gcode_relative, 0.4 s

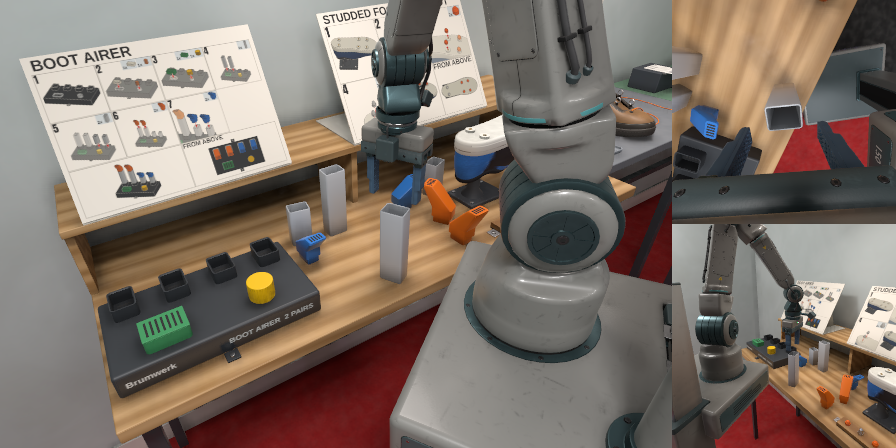R 326 -158 202, 1 0 -100, -100 8 -1, 72. Base. Camera 80 495 603, 41 -72 -56, -88 -46 -5

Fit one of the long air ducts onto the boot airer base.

G91 G1 X0.6 Y-0.7 Z-10.1 A-0.1 B0.1 C0.6 S72.0
